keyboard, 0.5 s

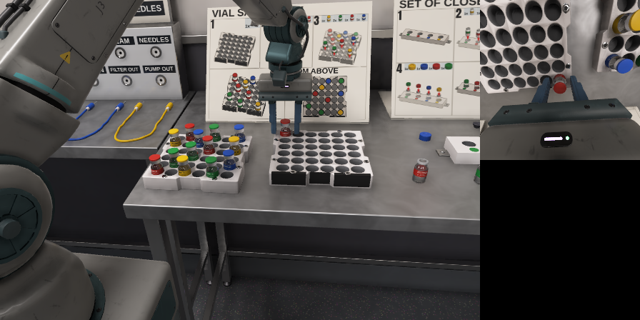R 79 380 763, 0 100 -1, -99 0 14, 40. Base. Camera 426, -3 51 86, 100 6 0

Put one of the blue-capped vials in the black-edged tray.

> a1 r33
